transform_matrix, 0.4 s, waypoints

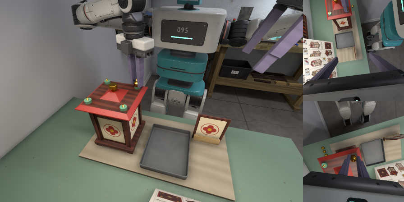R 422 -101 270, 0 0 -100, 31 95 0, 25. L 386 246 409, 2 -31 -95, -100 -8 0, 128. Base. Camera 840 122 552, -73 -28 -62, -37 93 1
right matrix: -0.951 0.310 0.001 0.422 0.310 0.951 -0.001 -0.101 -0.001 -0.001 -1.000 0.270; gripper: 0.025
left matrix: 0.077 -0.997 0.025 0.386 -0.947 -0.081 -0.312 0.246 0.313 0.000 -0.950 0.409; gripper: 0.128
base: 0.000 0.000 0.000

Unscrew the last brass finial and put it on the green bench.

right matrix: -0.851 -0.525 0.001 0.422 -0.525 0.851 0.000 -0.101 -0.001 -0.001 -1.000 0.270; gripper: 0.040
left matrix: 0.077 -0.997 0.025 0.386 -0.947 -0.081 -0.311 0.245 0.312 0.000 -0.950 0.409
